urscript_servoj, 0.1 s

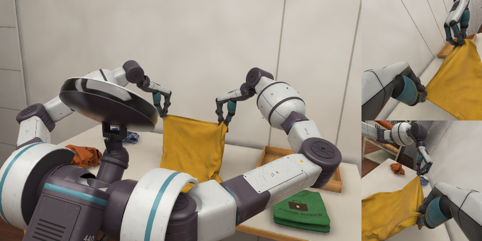R joints 135 40 -71 80 113 -74 -29, 847 -109 1061, 4 13 -99, 31 94 13, 0, tips 21 44 155, 31 63 155, 6 65 156. L joints 133 49 -69 97 81 -72 20, 850 184 1061, 12 -7 -99, -87 48 -14, 0, tips 19 -51 154, 31 -59 154, 6 -65 155. Torso joints 233. Base. Camera -482 -473 1487, 88 37 -30, 40 -92 3
servoj([2.3521, 0.6999, -1.2469, 1.4028, 1.9711, -1.2909, -0.5056]) # right
rq_move(255) # right
set_thumb([0.021, 0.044, 0.155]) # right
set_index([0.031, 0.063, 0.155]) # right
set_middle([0.006, 0.065, 0.156]) # right
servoj([2.3232, 0.8631, -1.1957, 1.6879, 1.4209, -1.2538, 0.3439]) # left
rq_move(255) # left
set_thumb([0.019, -0.051, 0.154]) # left
set_index([0.031, -0.059, 0.154]) # left
set_middle([0.006, -0.065, 0.155]) # left
set_torso([0.233])
set_base([0.000, 0.000, 0.0000])

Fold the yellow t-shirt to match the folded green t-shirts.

servoj([2.3349, 0.6742, -1.2679, 1.3509, 1.9405, -1.2727, -0.5277]) # right
set_thumb([0.023, 0.071, 0.146]) # right
set_index([0.029, 0.050, 0.149]) # right
set_middle([0.006, 0.057, 0.152]) # right
servoj([2.3080, 0.8362, -1.2281, 1.6415, 1.3750, -1.2303, 0.3636]) # left
set_thumb([0.024, -0.072, 0.147]) # left
set_index([0.029, -0.048, 0.149]) # left
set_middle([0.007, -0.058, 0.152]) # left
set_torso([0.231])
set_base([0.000, 0.000, -0.0002])
